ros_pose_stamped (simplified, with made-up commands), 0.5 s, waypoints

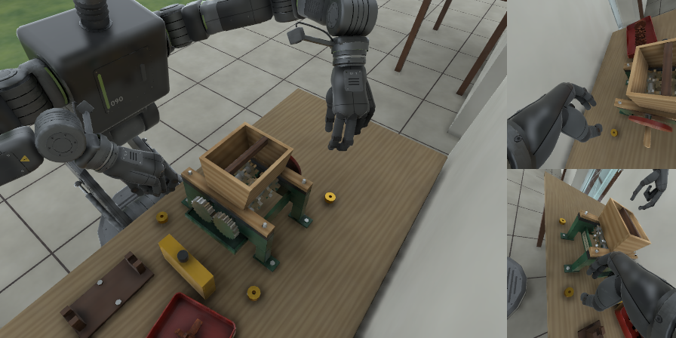R 366 -150 910, 0 0 -100, 60 80 0, 38, tips 15 20 124, 24 73 126, 6 73 125, -10 41 66, -21 39 59. L 625 133 1023, -1 -1 -100, -69 72 0, 38, tips 15 -20 124, 23 -73 125, 6 -73 125, -10 -40 66, -22 -39 59. Base. Camera 781 -343 1455, -39 53 -76, 78 62 3
right_pose: {position: {x: 0.3660, y: -0.1498, z: 0.9096}, orientation: {x: -0.317, y: -0.949, z: -0.002, w: 0.002}}
right_gripper: {position: 0.0379}
right_thumb: {thumb_x: 0.0152, thumb_y: 0.0203, thumb_z: 0.1244}
right_index: {index_x: 0.0236, index_y: 0.0731, index_z: 0.1256}
right_middle: {middle_x: 0.0064, middle_y: 0.0731, middle_z: 0.1254}
right_ring: {ring_x: -0.0103, ring_y: 0.0407, ring_z: 0.0660}
right_little: {little_x: -0.0211, little_y: 0.0390, little_z: 0.0593}
left_pose: {position: {x: 0.6252, y: 0.1332, z: 1.0226}, orientation: {x: 0.372, y: -0.928, z: 0.001, w: 0.005}}
left_gripper: {position: 0.0377}
left_thumb: {thumb_x: 0.0152, thumb_y: -0.0202, thumb_z: 0.1245}
left_index: {index_x: 0.0234, index_y: -0.0729, index_z: 0.1250}
left_middle: {middle_x: 0.0062, middle_y: -0.0730, middle_z: 0.1252}
left_ring: {ring_x: -0.0097, ring_y: -0.0402, ring_z: 0.0662}
left_little: {little_x: -0.0217, little_y: -0.0394, little_z: 0.0594}
base: {forward: 0.0000, left: 0.0000, turn_left: 0.000}

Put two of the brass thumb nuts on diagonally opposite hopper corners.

right_pose: {position: {x: 0.3621, y: -0.1530, z: 0.8546}, orientation: {x: -0.322, y: -0.947, z: -0.002, w: 0.001}}
right_gripper: {position: 0.0381}
right_thumb: {thumb_x: 0.0158, thumb_y: 0.0209, thumb_z: 0.1244}
right_index: {index_x: 0.0236, index_y: 0.0732, index_z: 0.1256}
right_middle: {middle_x: 0.0063, middle_y: 0.0722, middle_z: 0.1253}
right_ring: {ring_x: -0.0104, ring_y: 0.0407, ring_z: 0.0654}
right_little: {little_x: -0.0207, little_y: 0.0391, little_z: 0.0595}
left_pose: {position: {x: 0.6581, y: 0.1722, z: 0.9226}, orientation: {x: 0.260, y: -0.966, z: 0.000, w: 0.003}}
left_gripper: {position: 0.0379}
left_thumb: {thumb_x: 0.0154, thumb_y: -0.0196, thumb_z: 0.1244}
left_index: {index_x: 0.0234, index_y: -0.0729, index_z: 0.1249}
left_middle: {middle_x: 0.0061, middle_y: -0.0727, middle_z: 0.1253}
left_ring: {ring_x: -0.0097, ring_y: -0.0404, ring_z: 0.0660}
left_little: {little_x: -0.0214, little_y: -0.0390, little_z: 0.0585}
base: {forward: -0.0002, left: 0.0000, turn_left: -0.001}
